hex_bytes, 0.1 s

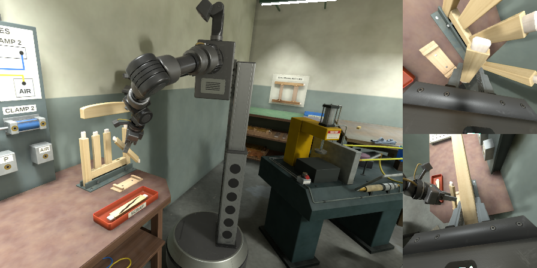R -376 205 1100, -32 73 -60, -88 0 47, 26. L -330 372 968, -43 87 26, -20 -37 91, 32. Base. Camera 543, 2 28 96, 100 -7 0

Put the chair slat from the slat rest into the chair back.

800800800800800800FFB81C8417EE7DB8778BEFF5800800800
